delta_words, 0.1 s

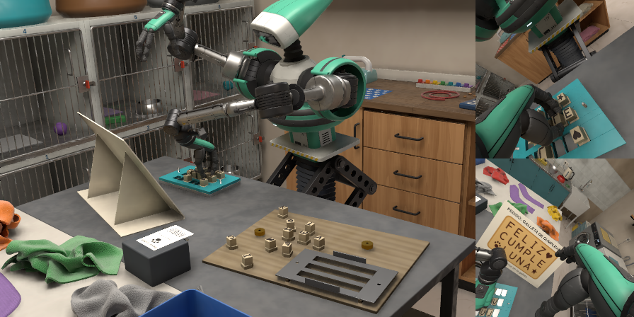R -255 242 1794, 0 100 0, -83 0 -56, 96, tips 15 -12 123, 21 106 124, 4 106 125, -13 107 122, -28 104 102. L -139 620 1738, 0 100 1, -66 1 -75, 15, tips 15 -32 124, 23 -62 125, 6 -62 125, -10 -43 56, -22 -41 51. Base. Camera 667, -2 32 95, 100 6 0

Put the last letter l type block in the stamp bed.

R right 0 L down 1 close 2t500501500i500499500m500499500r500500500l500500500 B500500500
